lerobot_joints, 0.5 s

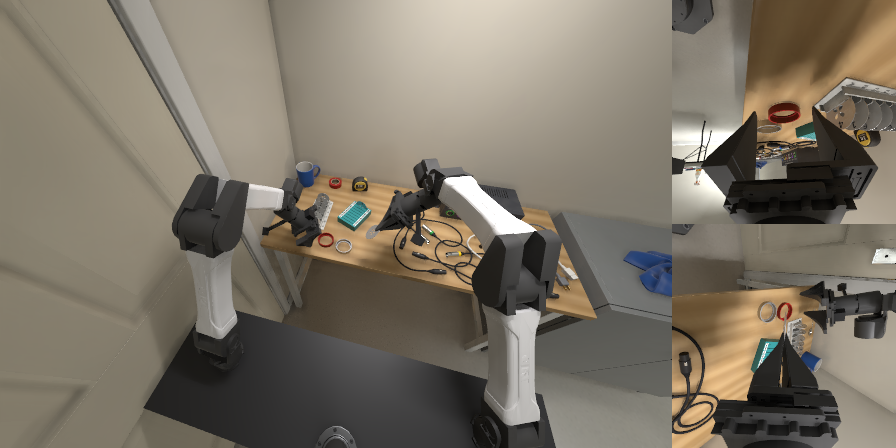R joints 21 45 55 62 49 31, 459 -5 970, -3 69 -72, 5 72 69, 0. L joints 2 29 105 27 63 -60, 478 240 823, 26 -47 -84, 91 42 5, 75. Camera 28 19 1501, 61 15 -78, 24 -97 0
{"right_j1.pos": 21.4, "right_j2.pos": 45.1, "right_j3.pos": 55.4, "right_j4.pos": 61.8, "right_j5.pos": 49.0, "right_j6.pos": 30.5, "right_grip.pos": 0, "left_j1.pos": 2.0, "left_j2.pos": 29.3, "left_j3.pos": 105.3, "left_j4.pos": 27.3, "left_j5.pos": 62.6, "left_j6.pos": -59.5, "left_grip.pos": 100}

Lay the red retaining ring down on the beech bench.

{"right_j1.pos": 21.4, "right_j2.pos": 45.1, "right_j3.pos": 55.4, "right_j4.pos": 61.8, "right_j5.pos": 49.0, "right_j6.pos": 30.5, "right_grip.pos": 0, "left_j1.pos": 7.2, "left_j2.pos": 36.3, "left_j3.pos": 96.8, "left_j4.pos": 29.2, "left_j5.pos": 62.4, "left_j6.pos": -57.8, "left_grip.pos": 99}
